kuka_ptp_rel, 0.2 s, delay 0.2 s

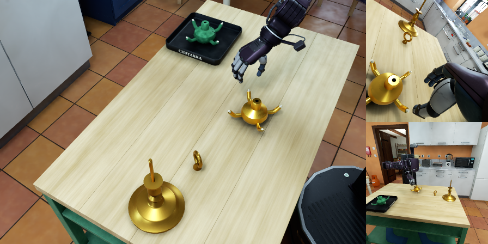R joints 102 79 -105 118 64 -59 47, 474 -313 122, 0 0 -100, 100 -1 0, 49, tips 13 9 105, 18 70 106, 4 70 105, -11 70 102, -23 72 91. Torso joints 635. Base. Camera 938 316 836, -24 -59 -77, -92 38 -1

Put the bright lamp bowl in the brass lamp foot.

PTP_REL {A1 7.96, A2 -2.90, A3 -10.82, A4 0.65, A5 -0.51, A6 4.00, A7 3.12}
GRIP(48.8)
SET_torso({t1 -1.5})
